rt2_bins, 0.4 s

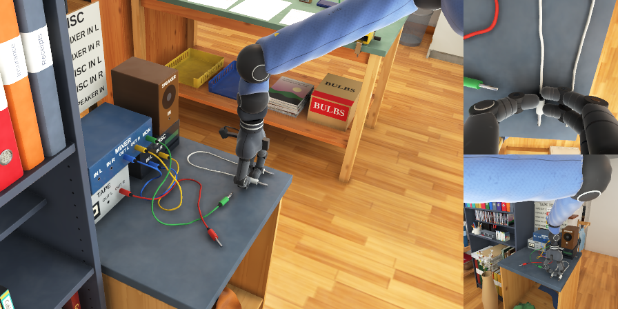R 748 -465 4, -3 -4 -100, 6 -100 4, 3, tips 0 -14 158, 15 10 160, -15 14 159. Base. Camera 370 527 873, 32 -74 -60, -89 -44 7

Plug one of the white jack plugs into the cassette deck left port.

0 128 131 144 130 125 119 255 128 129 127 128 127 128 128 127 128 128 128 128
